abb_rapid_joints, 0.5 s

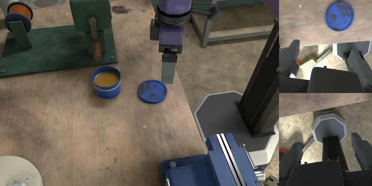R joints 105 19 106 94 53 140 -154, 424 -12 284, 0 0 -100, 0 -100 0, 94. L joints 152 -12 -15 102 39 -65 -19, 502 285 155, 0 0 -100, -28 -96 0, 94. Torso joints 757. Camera 645 738 601, -10 -64 -76, -99 17 -1
T_ROB_R: MoveAbsJ [105.3,19.4,105.8,94.3,52.6,140.4,-154.4], vmax, fine, tool0;
T_ROB_R: g_MoveTo 94.0;
T_ROB_L: MoveAbsJ [152.4,-12.2,-14.9,101.9,38.8,-64.9,-19.4], vmax, fine, tool0;
T_ROB_L: g_MoveTo 94.0;
Set_torso [757.2];

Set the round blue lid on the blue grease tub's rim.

T_ROB_R: MoveAbsJ [105.4,19.4,105.9,94.3,52.7,140.5,-154.4], vmax, fine, tool0;
T_ROB_L: MoveAbsJ [138.9,-11.2,-7.8,96.8,33.2,-51.9,-29.5], vmax, fine, tool0;
